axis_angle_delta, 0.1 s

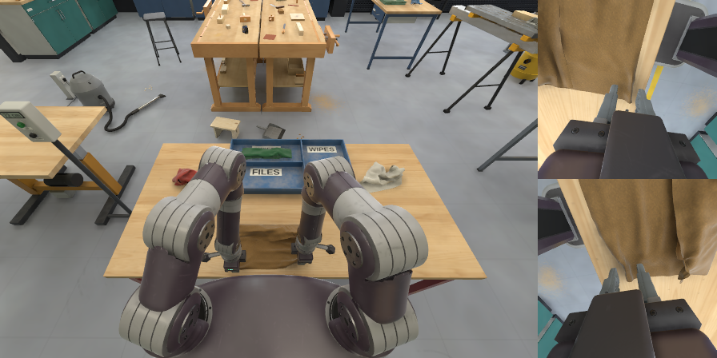R 286 -126 835, 0 0 -100, 100 0 0, 34. L 259 127 835, -1 1 -100, -100 0 1, 34. Base. Head 0 52. Camera 17 0 1685, 61 0 -79, 0 -100 0

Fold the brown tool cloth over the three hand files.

right position: 0.0 0.0 -1.7; rotation: 0.24 -0.97 -0.09 0.2
left position: 0.0 0.1 -1.7; rotation: -0.19 -0.98 -0.05 0.2
